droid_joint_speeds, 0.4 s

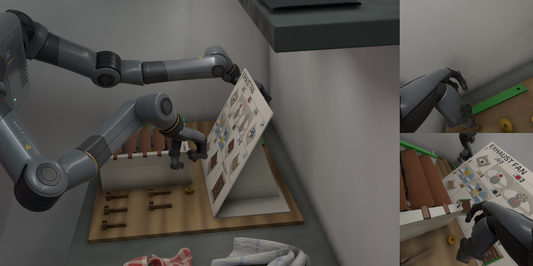R joints 27 36 -45 113 31 -68 25, 545 -42 92, 0 0 -100, 82 58 0, 23, tips 17 19 108, 26 73 109, 6 44 75, -13 41 66. L joints 49 25 -9 43 19 -51 15, 784 371 90, 7 2 -100, -98 -17 -7, 20, tips 17 -21 107, 26 -71 109, 6 -44 74, -13 -40 67. Torso joints 683. Base. Camera 496 -1497 741, 5 93 -36, 100 -8 -5

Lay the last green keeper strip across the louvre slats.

[0.01, 0.00, 0.01, 0.01, 0.00, -0.01, 0.00, 0.76, 0.000, 0.000, 0.000, 0.000, 0.000, 0.000, 0.000, 0.000, 0.000, 0.000, 0.000, 0.000, 0.00, 0.00, 0.01, 0.02, -0.01, -0.02, 0.00, 0.80, 0.000, 0.000, 0.000, 0.000, 0.000, 0.000, 0.000, 0.000, 0.000, 0.000, 0.000, 0.000, -0.097, 0.000, 0.000, 0.000]
